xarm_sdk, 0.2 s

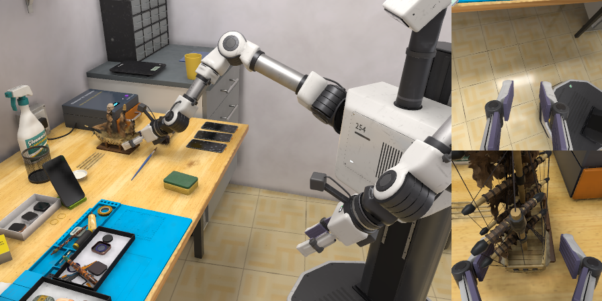R 594 -703 37, 59 -63 -51, -73 -69 0, 82. L 489 165 195, 26 -57 -78, -85 -52 10, 34. Camera 919 599 718, -43 -76 -48, -88 48 1
right.set_servo_cartesian([593.5, -702.9, 37.0, -179.8, -59.6, -46.8])
right.set_gripper_position(724)
left.set_servo_cartesian([488.6, 165.5, 194.8, 172.6, -38.4, -54.0])
left.set_gripper_position(302)

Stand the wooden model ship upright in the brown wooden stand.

right.set_servo_cartesian([588.0, -697.2, 41.6, -179.8, -59.6, -46.8])
left.set_servo_cartesian([488.9, 165.2, 194.5, 172.6, -38.4, -53.9])
